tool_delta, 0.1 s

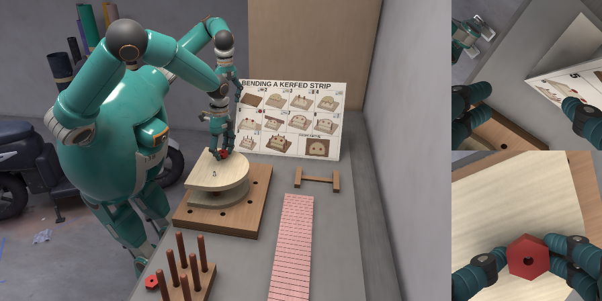R -44 579 905, 0 100 1, 54 -1 84, 30, tips 0 -23 145, 12 23 146, -12 24 147. L -22 513 1183, 0 100 1, 93 0 36, 62, tips 0 40 146, 12 -39 147, -12 -39 147. Base. Camera 739, -3 53 85, 100 6 0

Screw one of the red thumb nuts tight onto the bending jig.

R500504498499499538485t500516495i500490496m500487496 L500500500500500500499t500500500i500500500m500500500 B500500500
